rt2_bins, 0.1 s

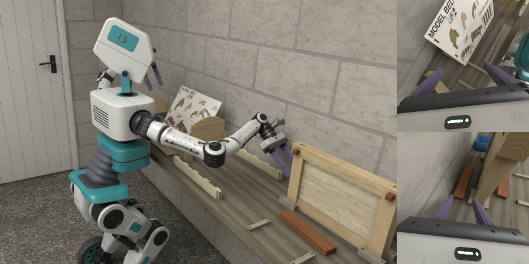R 484 -677 98, 9 -75 -66, -100 -9 -4, 60. L 405 292 269, 22 -36 -91, -85 -52 0, 128. Base. Camera -620 -1386 731, 59 72 -36, 78 -62 4

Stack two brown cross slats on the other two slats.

0 130 119 124 125 126 125 136 128 128 128 128 128 128 0 128 128 128
